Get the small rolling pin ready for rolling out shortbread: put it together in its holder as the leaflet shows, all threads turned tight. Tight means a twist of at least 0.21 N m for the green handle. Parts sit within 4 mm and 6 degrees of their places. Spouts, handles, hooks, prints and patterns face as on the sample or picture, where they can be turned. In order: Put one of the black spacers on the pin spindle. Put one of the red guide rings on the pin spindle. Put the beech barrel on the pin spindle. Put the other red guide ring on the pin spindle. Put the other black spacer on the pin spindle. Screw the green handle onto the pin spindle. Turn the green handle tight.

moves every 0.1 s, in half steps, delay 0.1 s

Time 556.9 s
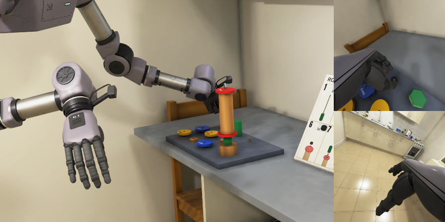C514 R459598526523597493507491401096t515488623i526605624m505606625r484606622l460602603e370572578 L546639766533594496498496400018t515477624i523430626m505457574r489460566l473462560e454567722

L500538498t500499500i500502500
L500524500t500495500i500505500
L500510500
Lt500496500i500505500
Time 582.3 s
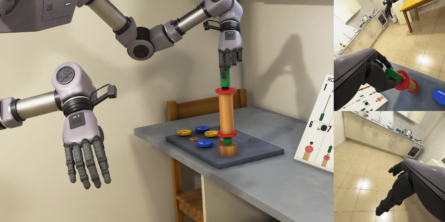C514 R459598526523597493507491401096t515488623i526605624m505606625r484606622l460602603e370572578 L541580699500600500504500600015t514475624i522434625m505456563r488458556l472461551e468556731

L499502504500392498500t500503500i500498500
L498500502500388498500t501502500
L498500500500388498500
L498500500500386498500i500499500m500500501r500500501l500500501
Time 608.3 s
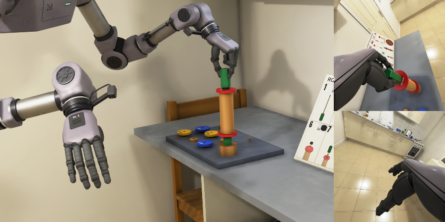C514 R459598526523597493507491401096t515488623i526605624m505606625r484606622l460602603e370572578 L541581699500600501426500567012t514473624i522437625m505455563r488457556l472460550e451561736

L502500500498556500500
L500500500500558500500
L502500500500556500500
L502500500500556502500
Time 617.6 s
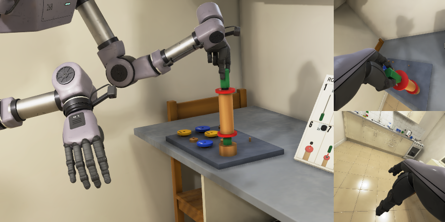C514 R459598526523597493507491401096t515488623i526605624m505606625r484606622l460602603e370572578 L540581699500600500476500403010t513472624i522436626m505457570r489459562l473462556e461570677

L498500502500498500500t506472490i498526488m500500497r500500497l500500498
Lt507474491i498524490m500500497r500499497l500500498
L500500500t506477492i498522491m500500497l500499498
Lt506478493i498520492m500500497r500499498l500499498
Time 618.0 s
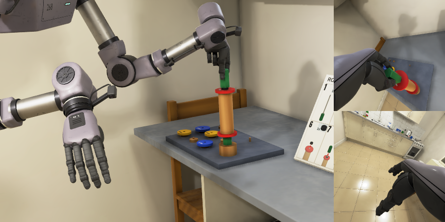C514 R459598526523597493507491401096t515488623i526605624m505606625r484606622l460602603e370572578 L540581699500600500477500403010t513472624i522436626m505457566r488459558l473462554e461570677

L500500500500504500500t506479494m500499498r500499498l500499498
L500500500500514500500i498519493m500499498l500499498
L500500500500526500500t506479494m500499499r500499499
L500500502500538500500m500499499l500499499
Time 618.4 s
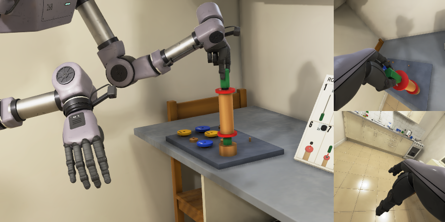C514 R459598526523597493507491401096t515488623i526605624m505606625r484606622l460602603e370572578 L540581699500600500464500407012t516473625i522436626m505456563r488457556l472461551e459570677

L500500502500548500500
L500500502500552500500
L502500500500552500500
L502500500500552500500t497478493
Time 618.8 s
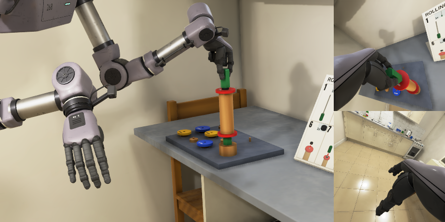C514 R459598526523597493507491401096t515488623i526605624m505606625r484606622l460602603e370572578 L540581699500600500436500423013t522474625i522436626m505455563r488457556l472460551e454573682

L502500500500550498500
L502500500500538498500
L500500500500526500500
L500500500500520500500t495477493i498522492
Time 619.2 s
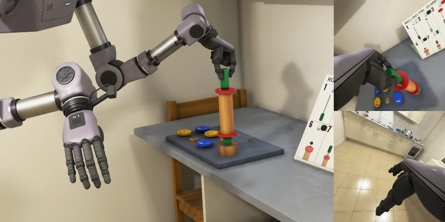C514 R459598526523597493507491401096t515488623i526605624m505606625r484606622l460602603e370572578 L540581699500600500417500444009t517470624i522438625m505455563r488457556l472460551e450575688

L499500504500518500500t501481494i498519493
L499500504500518500500
L499500504500518500500t502483495i499516494
L499500504500530500500t502484495i499514494
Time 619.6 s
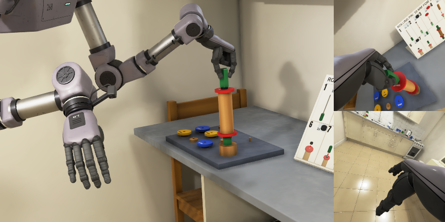C514 R459598526523597493507491401096t515488623i526605624m505606625r484606622l460602603e370572578 L540581699500600500409500458007t517470624i522439625m505455563r488457556l472460551e449575692

L501500504500544500500t501486495i499512495
L501500504500550500500t500488496i499511496
L501500506500550500500t498492498
L501498506500550500500t498491498i499505499
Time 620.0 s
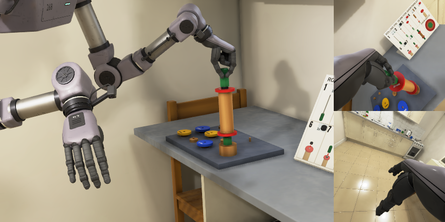C514 R459598526523597493507491401096t515488623i526605624m505606625r484606622l460602603e370572578 L541582699500600500401500488000t518463622i521448622m505455563r488457556l472460551e447575705

L501498506500552500500t498492498
L503498505500552500500t498496499i500501500
L504500507500550500500t497497499
L504500507500552500500t497499500i500499501
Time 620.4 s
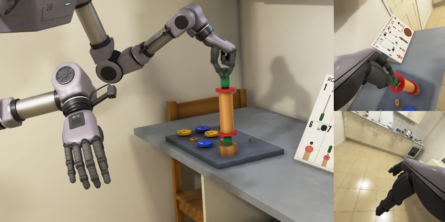C514 R459598526523597493507491401096t515488623i526605624m505606625r484606622l460602603e370572578 L541582699500600500405500530000t520461622i521448623m505455563r488457556l472460551e447570721

L504500507500552500500t496501501i500497502m500501502r500500502l500500501
L506500507500552500500t495503501m500501503r500501503l500501502
L506500507500552500500t495503501i500498501m500501504r500501504l500501503
L506500507500550500500t493509502i500493501m500500506r500501506l500501505
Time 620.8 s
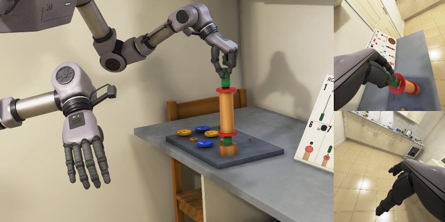C514 R459598526523597493507491401096t515488623i526605624m505606625r484606622l460602603e370572578 L541581698500600500423500564000t521461623i521444625m505456566r488458559l473461554e450563734

L506500507502550500500t492511502m500500506r500501506l500501505
L506500509502532500500t491512502m500500506r500501505l500501505
L504500511t489513502m500500504r500501503l500501503
Lt488514502
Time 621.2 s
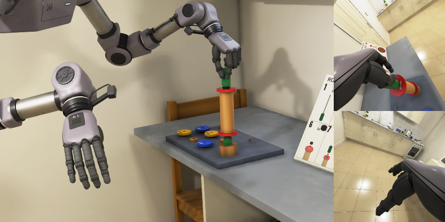C514 R459598526523597493507491401096t515488623i526605624m505606625r484606622l460602603e370572578 L541581698500600499436501577000t522463623i522438626m505456573r489460565l473462559e453560737

L500498502500500500500t487515502
Lt486515502
L504500507t486513501
Lt487512501
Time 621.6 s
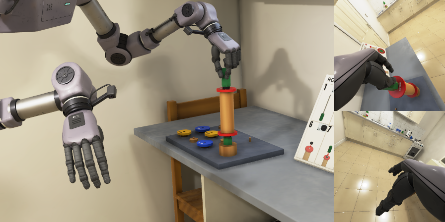C514 R459598526523597493507491401096t515488623i526605624m505606625r484606622l460602603e370572578 L540581696500600498437502577005t517468624i522438626m505456574r489460566l473462559e453560737

Lt486512500
Lt486513500
L504502507504498499500
L502500502504496499500t486514500i500498500
L498500498502494502500t487518500i501495500
L496500499502494502500t489522499i501492500
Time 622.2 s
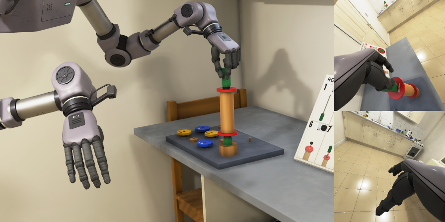C514 R459598526523597493507491401096t515488623i526605624m505606625r484606622l460602603e370572578 L540581695500600499434501576012t511472624i522435625m505456574r489460566l473462559e452562735

L493502504504494499500t491525499i501490500
L490502510504494499500t493524499
L492502512502494502500t504502500
L499500513500492502500t510489501
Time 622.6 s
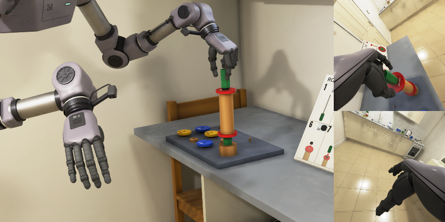C514 R459598526523597493507491401096t515488623i526605624m505606625r484606622l460602603e370572578 L538581697500600501431500573036t507493623i523426626m505456574r489460566l473462559e450562736

L503500516500494500500t510487501
L509500514500494500500t506491501
L513502514500494500500
L517500511500494500500
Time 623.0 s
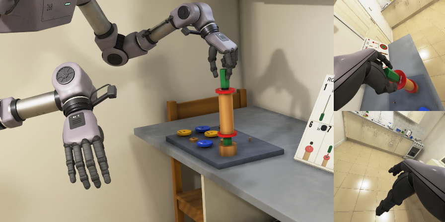C514 R459598526523597493507491401096t515488623i526605624m505606625r484606622l460602603e370572578 L540582699500600500428500570025t515481625i523426626m505456574r489460566l473462559e450560738

L512500510502494500500
L509500506502494500500
L505500503
L502500502
